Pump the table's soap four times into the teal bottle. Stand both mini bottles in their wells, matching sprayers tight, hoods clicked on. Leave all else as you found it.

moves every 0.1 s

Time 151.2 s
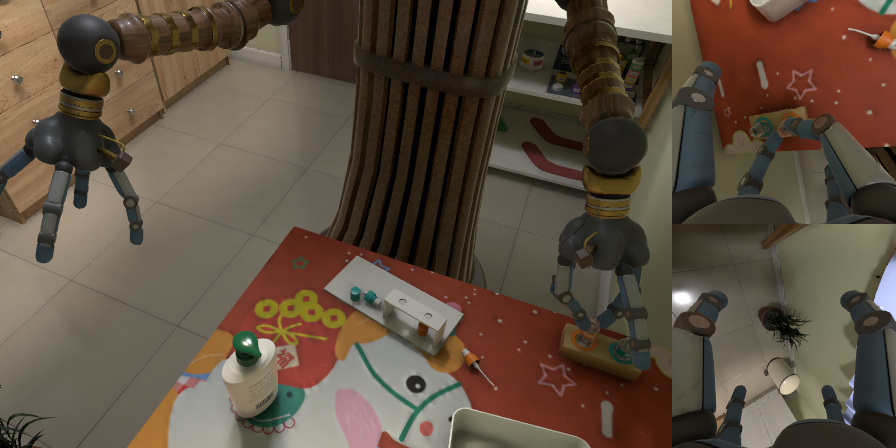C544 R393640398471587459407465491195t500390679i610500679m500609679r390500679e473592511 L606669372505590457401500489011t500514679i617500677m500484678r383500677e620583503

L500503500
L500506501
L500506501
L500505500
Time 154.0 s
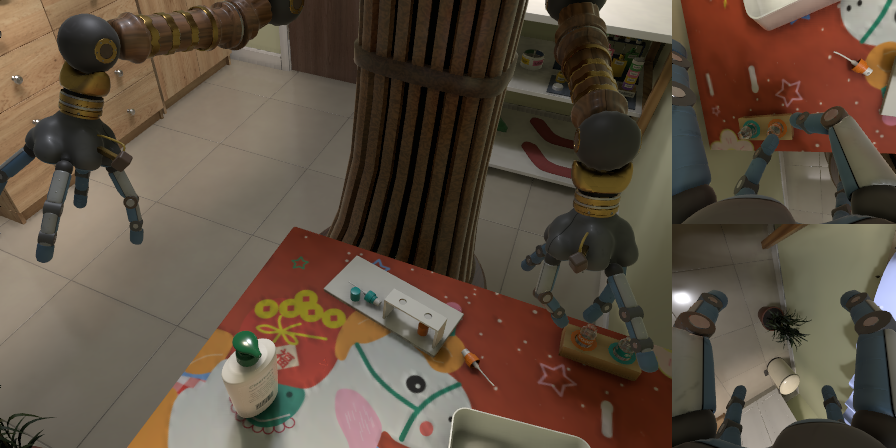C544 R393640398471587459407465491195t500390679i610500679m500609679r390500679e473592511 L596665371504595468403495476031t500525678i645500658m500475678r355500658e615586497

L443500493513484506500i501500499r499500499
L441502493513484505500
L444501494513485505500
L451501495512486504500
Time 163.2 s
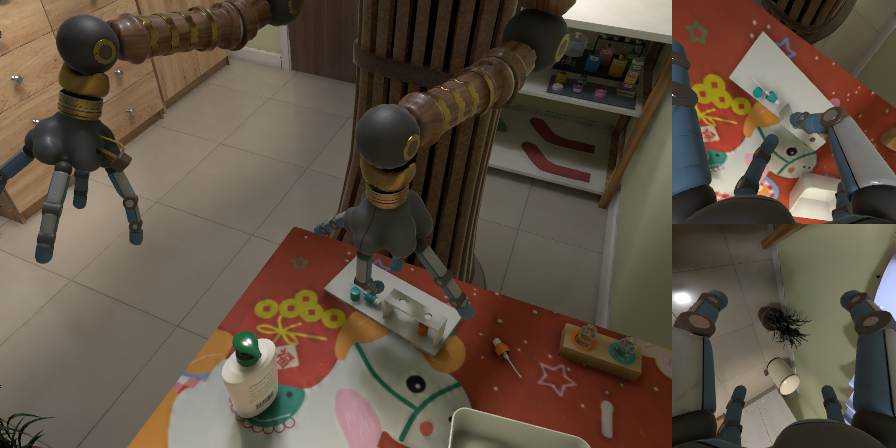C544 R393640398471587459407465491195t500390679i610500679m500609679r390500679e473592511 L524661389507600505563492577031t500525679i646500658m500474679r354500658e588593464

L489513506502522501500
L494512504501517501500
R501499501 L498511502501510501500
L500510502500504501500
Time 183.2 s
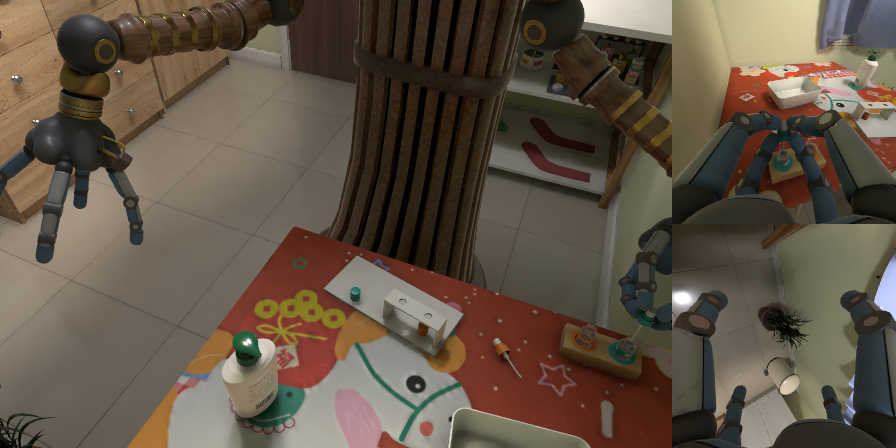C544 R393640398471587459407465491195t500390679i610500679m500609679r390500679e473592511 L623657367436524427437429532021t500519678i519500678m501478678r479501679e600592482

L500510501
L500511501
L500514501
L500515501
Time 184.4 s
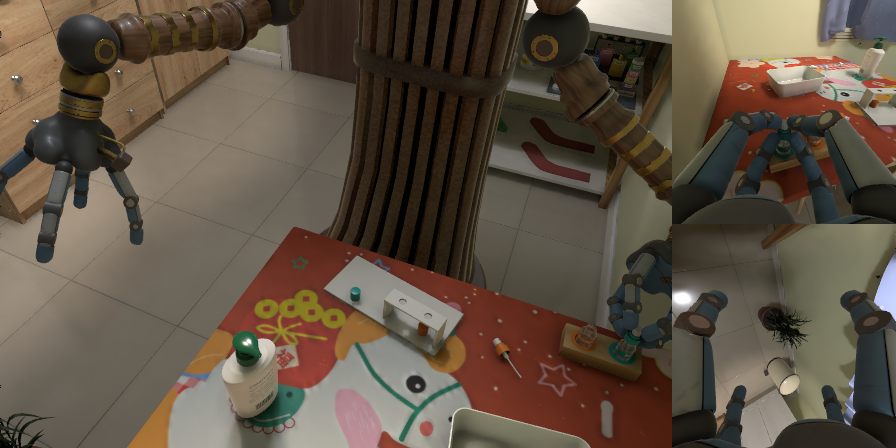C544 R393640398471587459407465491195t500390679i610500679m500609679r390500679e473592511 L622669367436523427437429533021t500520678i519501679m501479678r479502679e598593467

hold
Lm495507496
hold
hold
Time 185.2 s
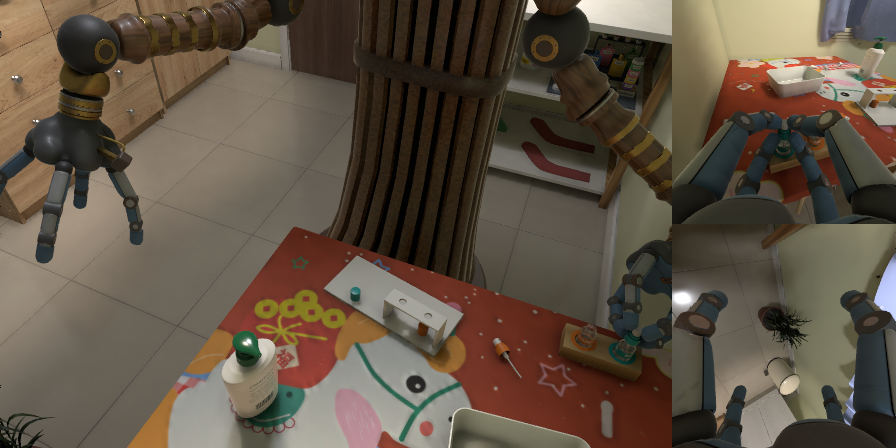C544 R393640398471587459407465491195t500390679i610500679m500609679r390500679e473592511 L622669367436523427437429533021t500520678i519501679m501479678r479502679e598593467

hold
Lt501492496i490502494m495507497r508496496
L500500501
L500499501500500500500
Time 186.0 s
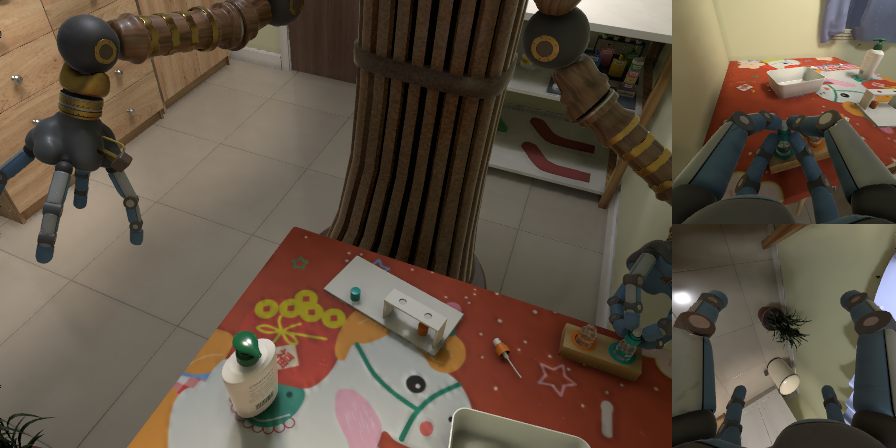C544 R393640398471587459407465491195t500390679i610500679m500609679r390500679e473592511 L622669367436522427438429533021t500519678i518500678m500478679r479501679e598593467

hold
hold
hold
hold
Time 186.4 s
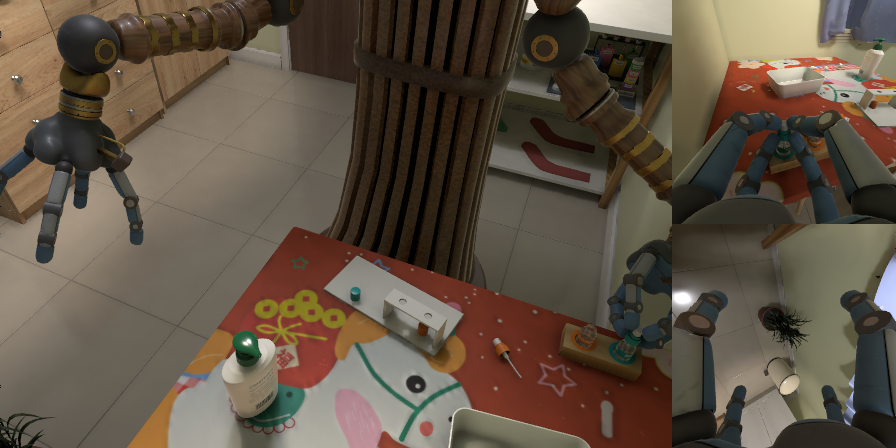C544 R393640398471587459407465491195t500390679i610500679m500609679r390500679e473592511 L622669367436523427438429533021t500519678i518500678m500478679r479501679e598593467

Lt500496499i495502498m498505498r505498498
Lt500499500i499500500m500501500r501500500
Lt500501500i501500500m500499500r499500500
Lt500502499i501500499m500498499r498500499
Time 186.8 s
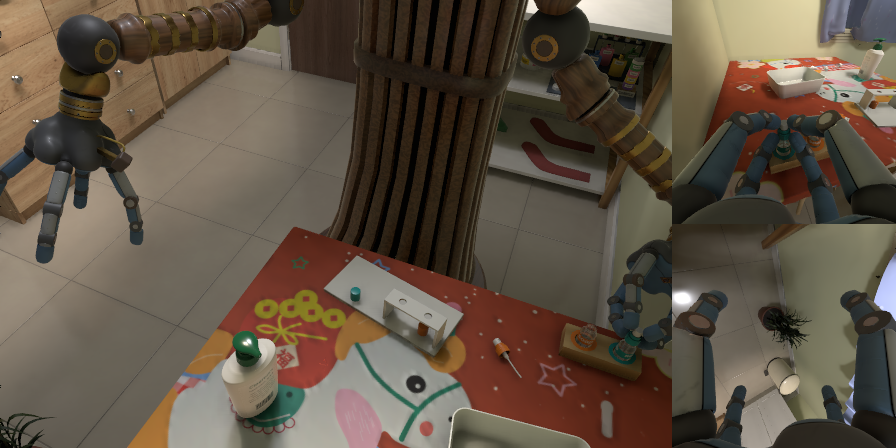C544 R393640398471587459407465491195t500390679i610500679m500609679r390500679e473592511 L622669367436523427438429533024t500520679i520500679m501477679r478502679e598593467

Lt500502499i502500499m499498499r498499499
Lt500503500i502500500m499497500r497499500
Lt500509500i510500500m499492500r492499500
Lt500514500i515500500m500487500r488499500
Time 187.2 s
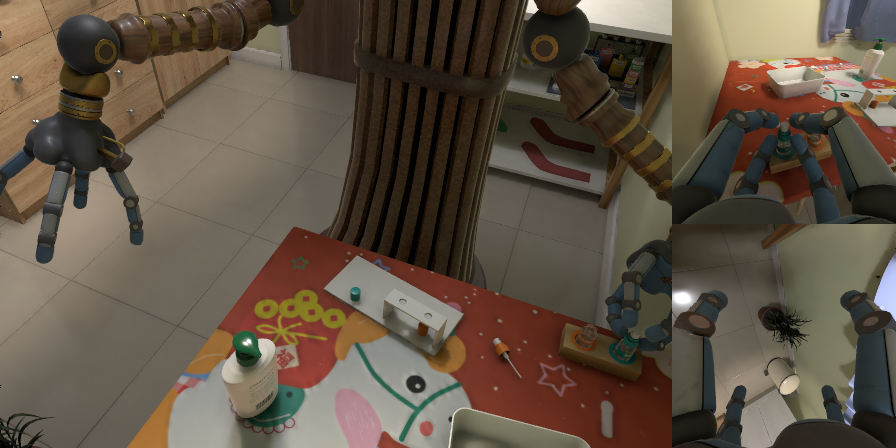C544 R393640398471587459407465491195t500390679i610500679m500609679r390500679e473592511 L622669367436523427438429533035t500527678i525500678m500472678r473501679e598593467

Lt500512501i514500501m500489501r489499500
Lm500493501
hold
Lt500501500
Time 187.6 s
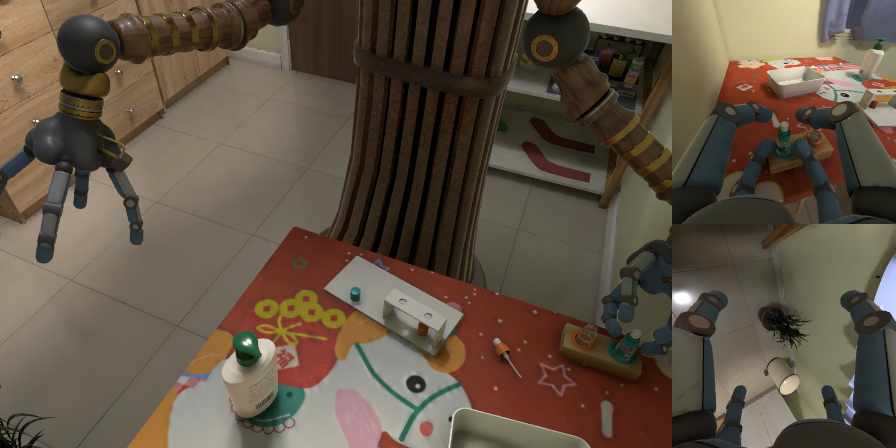C544 R393640398471587459407465491195t500390679i610500679m500609679r390500679e473592511 L622669367436523427438429533053t500536679i536500679m500463679r464500679e598593467

L500498501503499500500
L500496501508499499500
L499494501513498499500
L499493500519495499500
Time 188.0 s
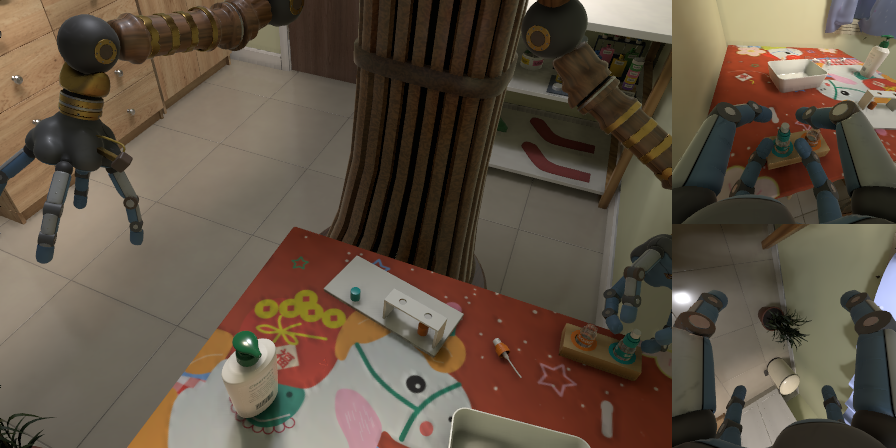C544 R393640398471587459407465491195t500390679i610500679m500609679r390500679e473592511 L623668367438535430436426519054t500536679i537500679m500463679r464500679e600593476

L498494500524493499500
L497493499527491498500e495497523
L497493498528489497500e488499511
L498494498528487496500e493500506
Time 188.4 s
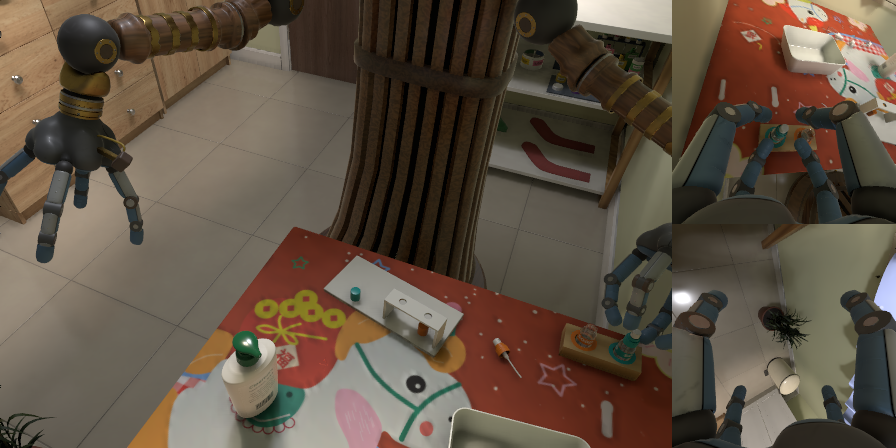C544 R393640398471587459407465491195t500390679i610500679m500609679r390500679e473592511 L622667366450565443433429478054t500536679i537500679m500463679r463500679e599591487

L497495498527486496500
L497494498526485495500
L497494498526484493500
L497495497526482492500
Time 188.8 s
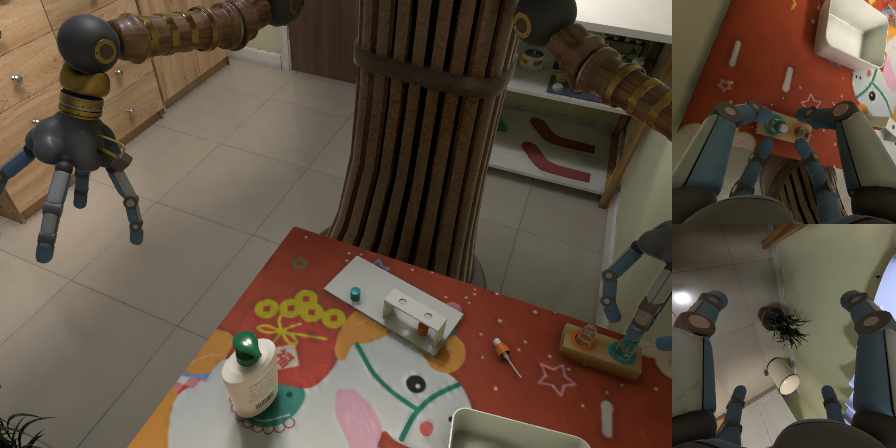C544 R393640398471587459407465491195t500390679i610500679m500609679r390500679e473592511 L621665366468588464438452438054t500536679i537500679m500463679r463500679e598592486

L497496496524482491500
L497497497521483490500
L497497498519484490500t500496500i495500500m500505500r505500500
L497497498516485491500t500495500
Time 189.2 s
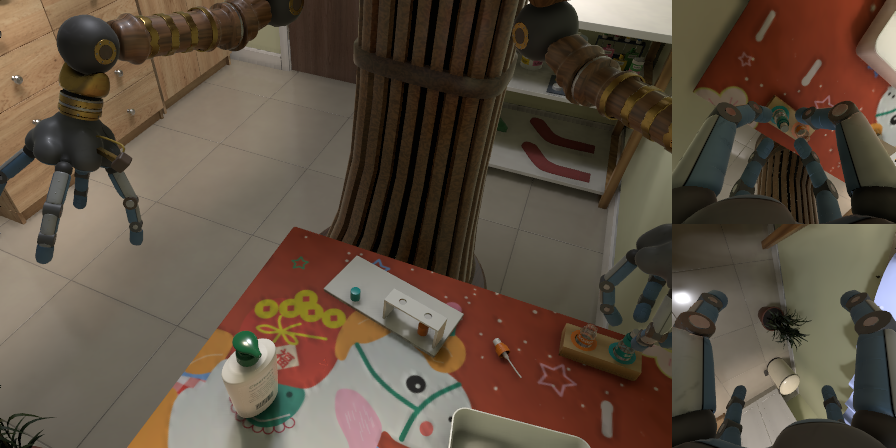C544 R393640398471587459407465491195t500390679i610500679m500609679r390500679e473592511 L621664365489598486453483413050t500535679i535500679m500465679r465500679e596593475

L497497499513488492500i494500500m500506500r505500500
L498498500511490493500t500499500i498500499m500503499r502500499
L499499500508493494500t500496498i493500497m500507497r507500497
Lt500501500i499500500m500501500r501500500
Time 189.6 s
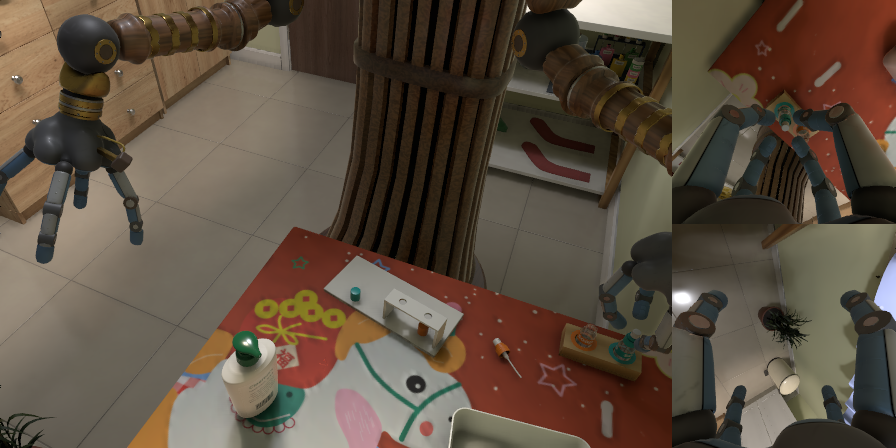C544 R393640398471587459407465491195t500390679i610500679m500609679r390500679e473592511 L621664365500600499465499406039t500530678i529500677m500471678r471500677e593594466

Lt500497499i496500499m500504499r504500499
L499499501500500500500t500496499i493500498m500507498r506500498
Lt500494497i491500496m500509496r508500496
Lt500502501i503500501m500497501r497500501
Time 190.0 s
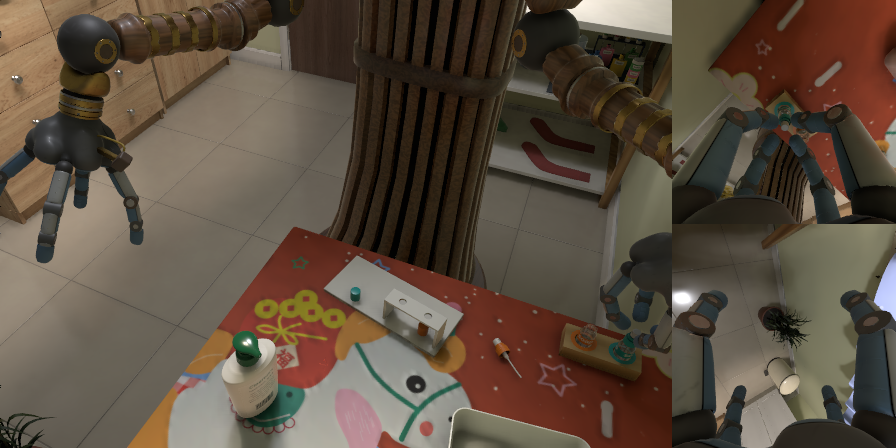C544 R393640398471587459407465491195t500390679i610500679m500609679r390500679e473592511 L620664365500600500465500406029t500526676i522500675m500478675r477500675e593594466

Lt500503502r494500503
hold
Li503500502
hold
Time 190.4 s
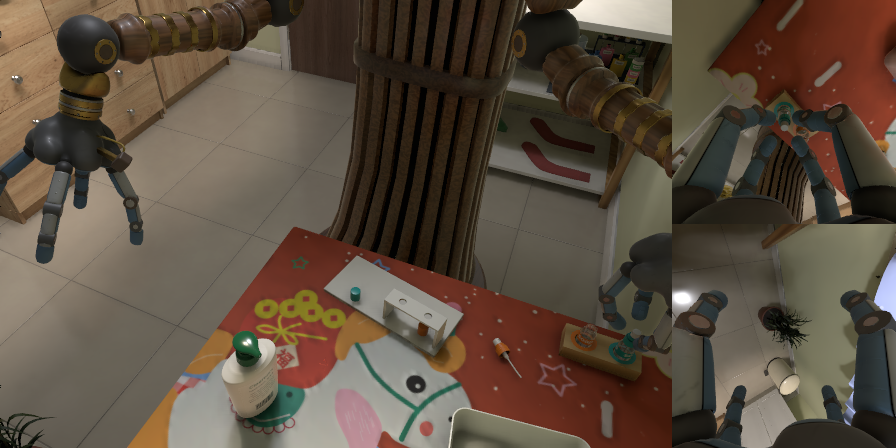C544 R393640398471587459407465491195t500390679i610500679m500609679r390500679e473592511 L620664365500600500465500406039t500530679i530500679m500471678r470500679e593594466

hold
L500500502
hold
hold
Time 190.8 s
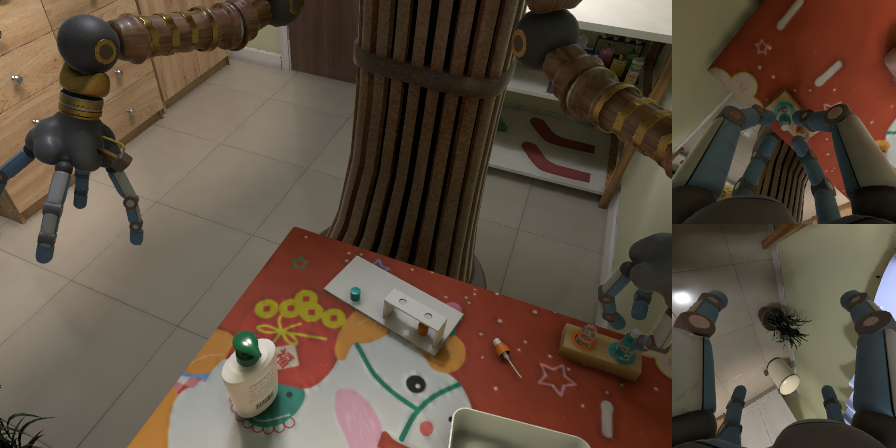C544 R393640398471587459407465491195t500390679i610500679m500609679r390500679e473592511 L620664365500600500465500406040t500530679i530500679m500471678r470500679e593594466

L499505501t500499500i498500499r501500500
L499510502t500495500i494500499m500504500r504500500
L499509502i495500500m500504501
L500507501t500495500i496500500r505500500
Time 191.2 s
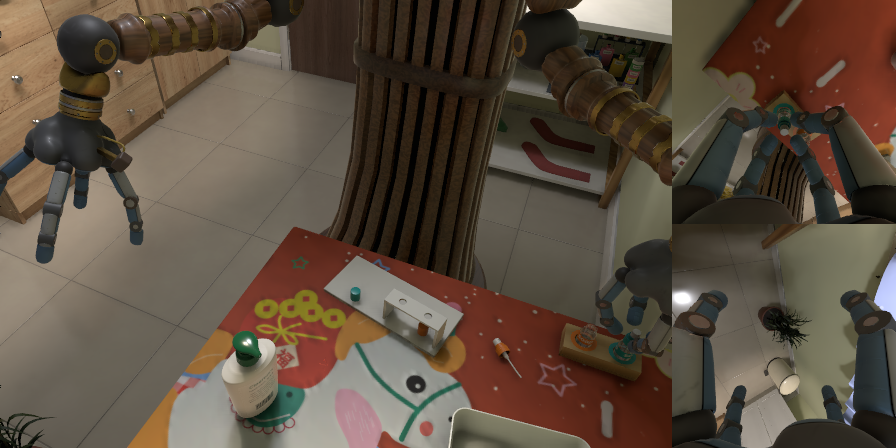C544 R393640398471587459407465491195t500390679i610500679m500609679r390500679e473592511 L620668365500600500465500406032t500526679i525500679m500474679r474500679e593594466

L500506501t500495500i496500500m500505500r505500500
L500504501500500500500t500495500i495500500m500506500r505500500
L500504501t500495500i495500500m500506500r505500500
L500504501500503500500t500495500i495500500m500506500r505500500
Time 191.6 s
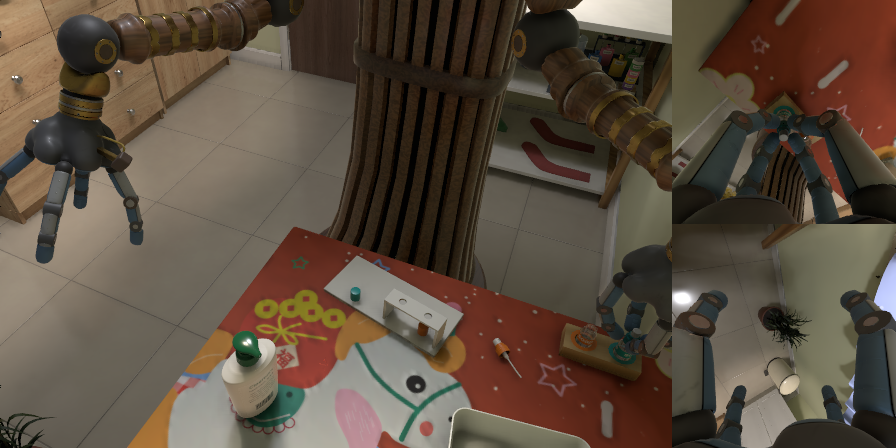C544 R393640398471587459407465491195t500390679i610500679m500609679r390500679e473592511 L620670365500600500464500407021t500520679i520500679m500479679r479500679e593594466

L500504501500520500500t500495500i495500500m500506500r505500500
L500504501500539500500t500499500i495500500m500506499r505500500
L500503501500546500500t500499499i498500499m500503498r501500499
L500502501500548500500t500495497i493501496m500508495r507499496
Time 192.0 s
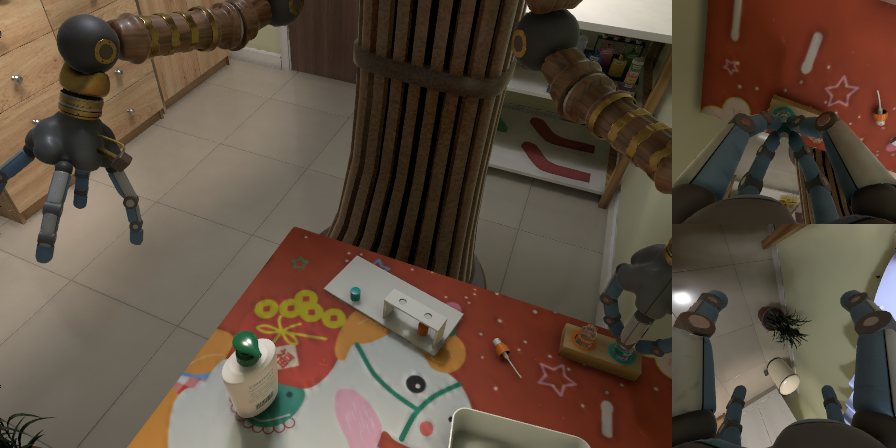C544 R393640398471587459407465491195t500390679i610500679m500609679r390500679e473592511 L620671365500600500419500441017t500518679i518499679m500482679r481501679e593594465

L500502501500548500500t500489495i486501492m500514492r513499492
L500502501500548500500t500487493i482501490m501518490r518499490
L500501501500548500500
L500501502500548500500
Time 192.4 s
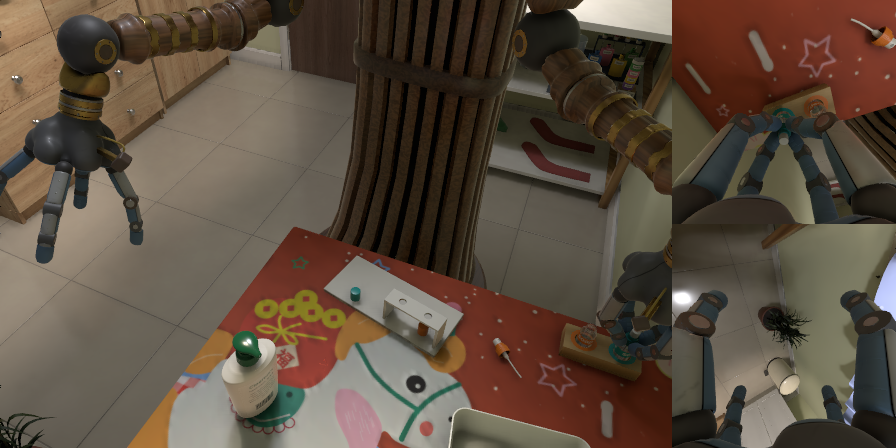C544 R393640398471587459407465491195t500390679i610500679m500609679r390500679e473592511 L620672365500600500401500511014t500517678i517499679m500483679r483501678e594594465

L501501502500548500500i483502490m500518490r516499491
L501501501500548501500
L500501501500547501500
L500501501500547500500
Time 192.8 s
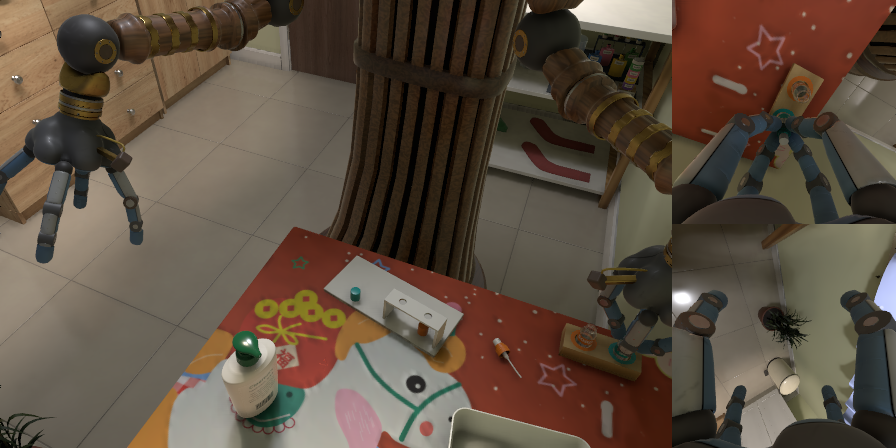C544 R393640398471587459407465491195t500390679i610500679m500609679r390500679e473592511 L620672365500600500433500575014t500517678i517499678m500483679r483501678e594594466

L501501501500548500500
L501501502500548500500
L500501502500548500500
L500501501500548500500
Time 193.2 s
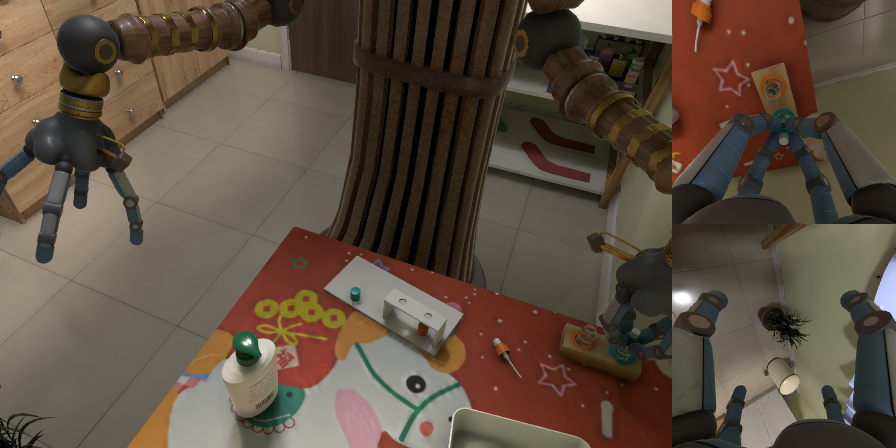C544 R393640398471587459407465491195t500390679i610500679m500609679r390500679e473592511 L620672365500600500501500600014t500517678i517499678m500483679r483501678e594594466

L500501501500548500500
L500501501500548500500
L500501502500548500500i483503490r516498491
L500501502500547500500
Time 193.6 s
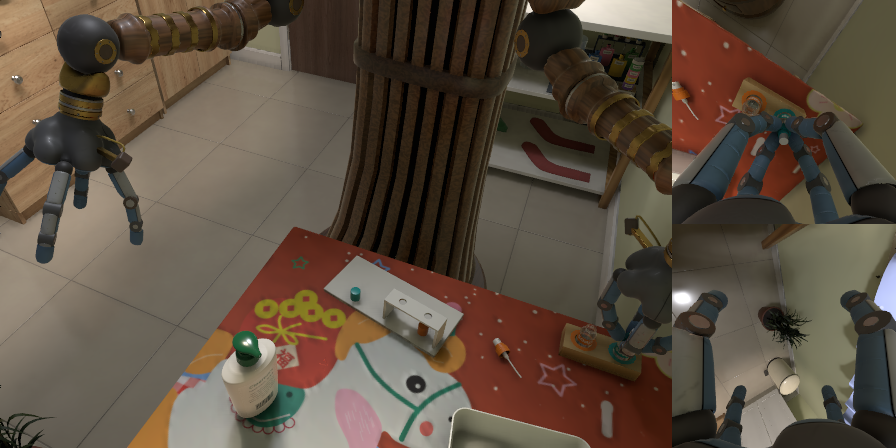C544 R393640398471587459407465491195t500390679i610500679m500609679r390500679e473592511 L620672365500600500568500573014t500517678i517499678m500483679r483500678e595594466

L500501502500547500500
L500501501500548500500
L500501501500548500500e505499501
L500501502499548500500
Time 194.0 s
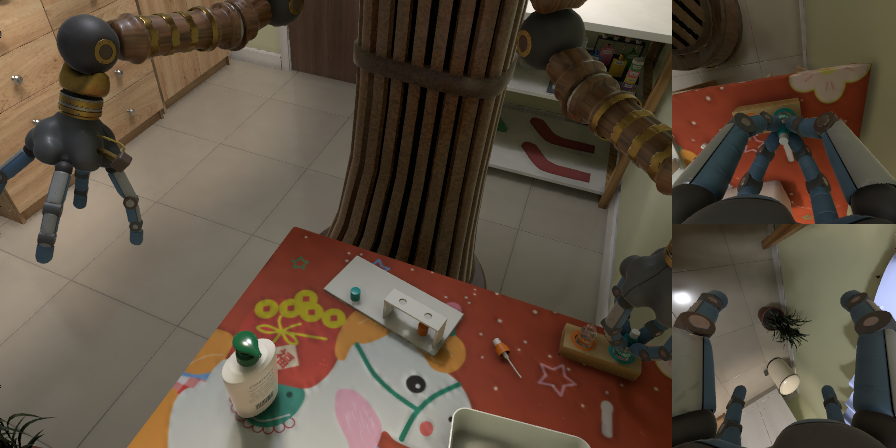C544 R393640398471587459407465491195t500390679i610500679m500609679r390500679e473592511 L620672365500600500599500510014t500517678i517499678m500483679r483500678e596593466

L500501502499550500500
L501501502500548500500
L500501502500548499500
L500501502500548500500
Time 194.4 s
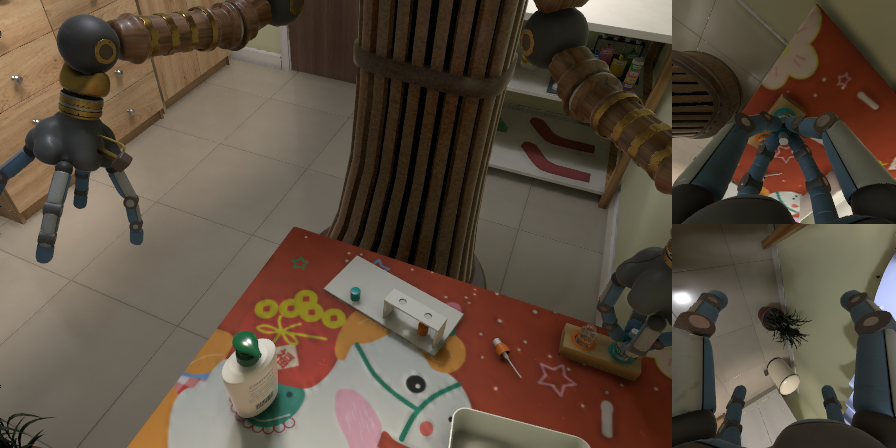C544 R393640398471587459407465491195t500390679i610500679m500609679r390500679e473592511 L620672365500600500580500439014t500517678i517500678m500483679r483500678e597593466

L500501502500548500500
L500501501500535500500
L501501502500515500500
L500501502
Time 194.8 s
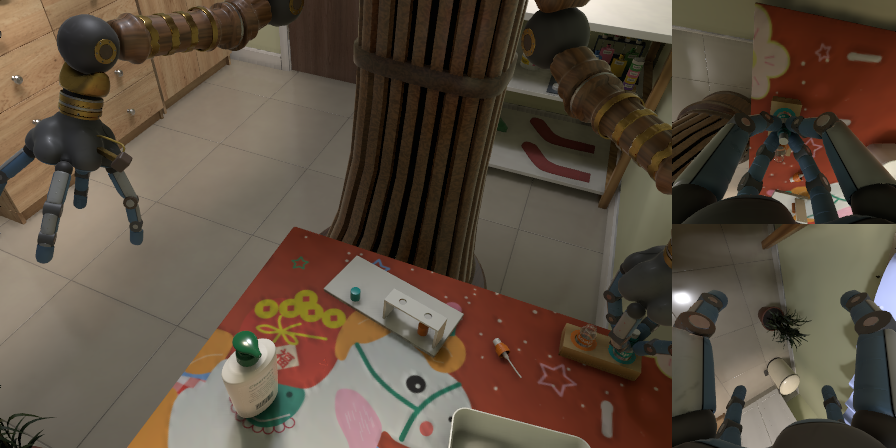C544 R393640398471587459407465491195t500390679i610500679m500609679r390500679e473592511 L620672365500600500549500413014t500517678i517500678m500483679r483500678e598593466

hold
Li484503491m500517491r515498492
L500497501t500495497i492502496m500508496r507499496
L500492501t500501500i500499500m499500500r500501500
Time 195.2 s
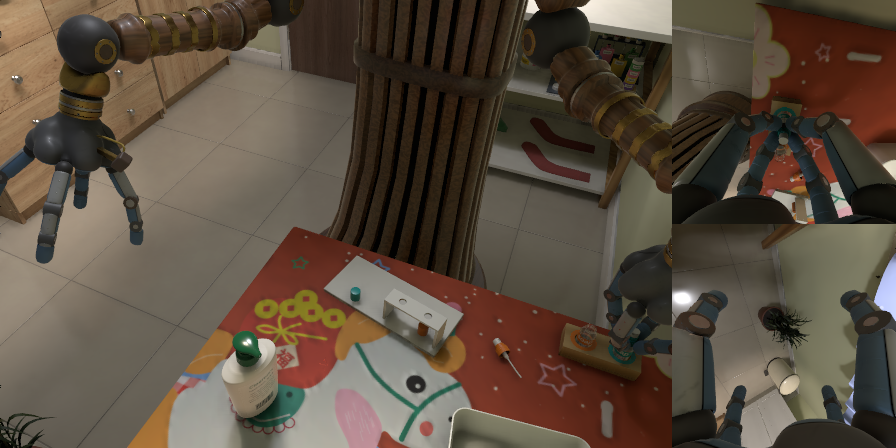C544 R393640398471587459407465491195t500390679i610500679m500609679r390500679e473592511 L620671365500600500549500413015t500517679i518500679m501482679r483500678e598593467

L500490501i501500500m500499500r499500500
L500491501t500501500i501500500m500498500r498500500
L500495502500487500500t500502499i502500499m500498499r498500499
L500498502500468500500t500503499i503500499m500497499r497500499
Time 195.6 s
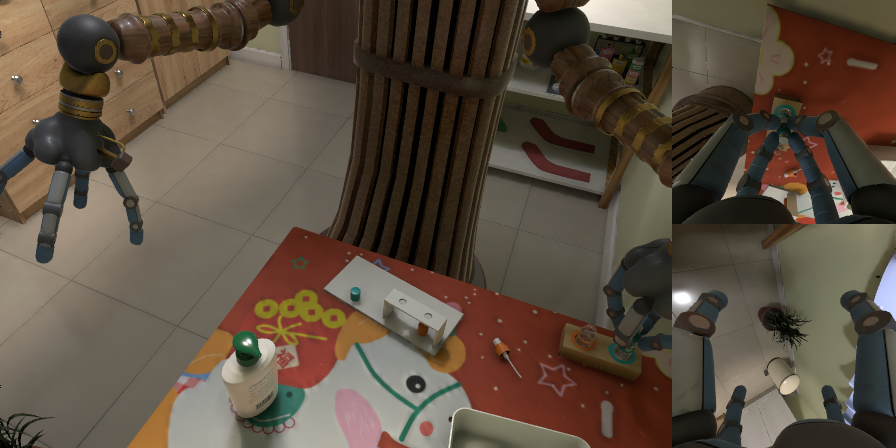C544 R393640398471587459407465491195t500390679i610500679m500609679r390500679e473592511 L620668365500600500562500421020t500520678i520500679m501480679r480500678e598593467

L501499501500456500500t500508500i508500500m500493500r493500500
L500499500500453500500t500506501i507500501
L500499501500452500500
L500499501500452500500t500501500
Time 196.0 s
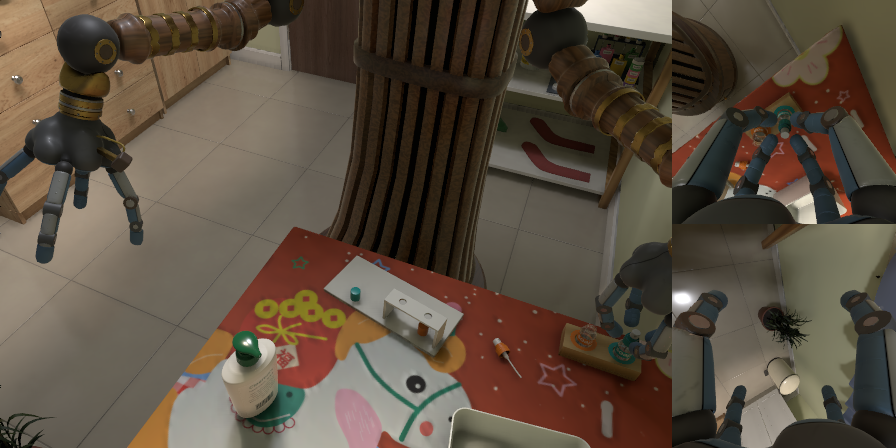C544 R393640398471587459407465491195t500390679i610500679m500609679r390500679e473592511 L620668365500600500598500482033t500526679i527500679m501474679r474500678e597593467

L500499501500453500500
L500499501500453500500
L499499501500452500500m499500500
L500499501500452500500
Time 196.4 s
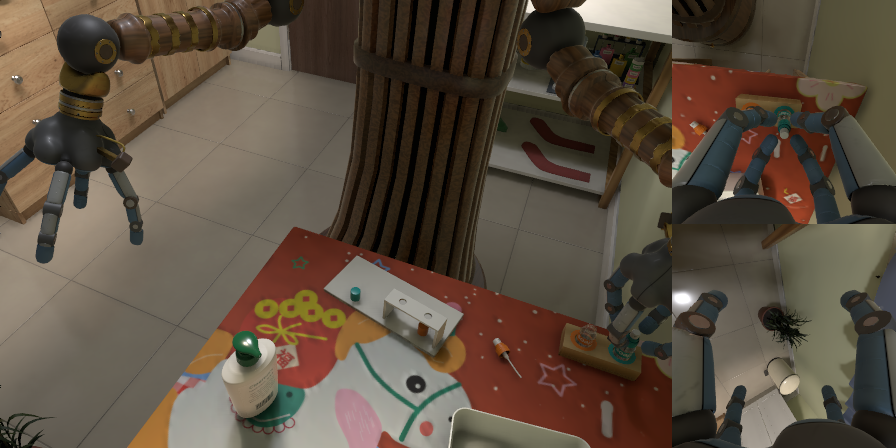C544 R393640398471587459407465491195t500390679i610500679m500609679r390500679e473592511 L620668365500600500589500545033t500526679i527500679m500473679r473500678e596593467

L500499501500453500500
L500499501500453500500
L499499501500453500500
L500499501500452500500
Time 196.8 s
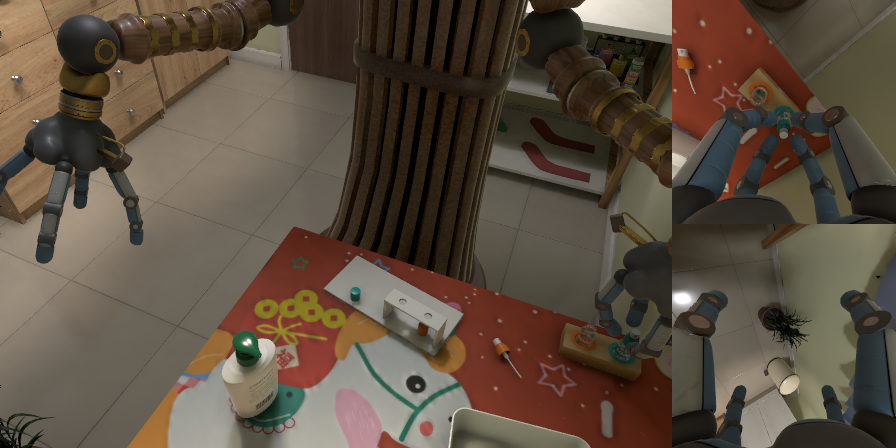C544 R393640398471587459407465491195t500390679i610500679m500609679r390500679e473592511 L620668365500600500528500596033t500526679i527500679m500473679r473500678e595593466

L500500501500452500500
L501500501500453500500
L500499501500453500500
L500499501500452500500
